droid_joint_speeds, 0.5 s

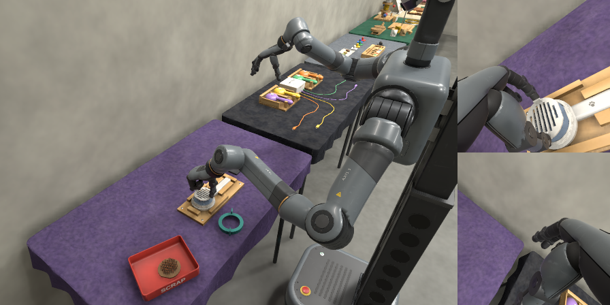R joints 42 50 -28 124 43 -98 54, 572 -166 335, 0 0 -100, 100 0 0, 96, tips 17 -13 122, 29 106 123, 6 107 125, -18 107 121. L joints 1 51 -19 111 24 -60 41, 545 342 81, 0 0 -100, -99 -11 0, 36, tips 16 -10 123, 26 -79 125, 6 -45 63, -14 -42 57. Torso joints 676. Camera 55 984 825, 42 -70 -58, -85 -53 2

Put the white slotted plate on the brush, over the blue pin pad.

[0.00, 0.00, 0.00, 0.00, 0.00, 0.00, 0.00, 0.00, 0.000, 0.000, 0.000, 0.000, 0.000, 0.000, 0.000, 0.000, 0.000, 0.000, 0.000, 0.000, 0.01, -0.02, -0.02, -0.05, -0.02, 0.03, -0.01, 0.79, 0.000, 0.000, 0.000, 0.000, 0.000, 0.000, 0.000, 0.000, 0.000, 0.000, 0.000, 0.000, 0.000]
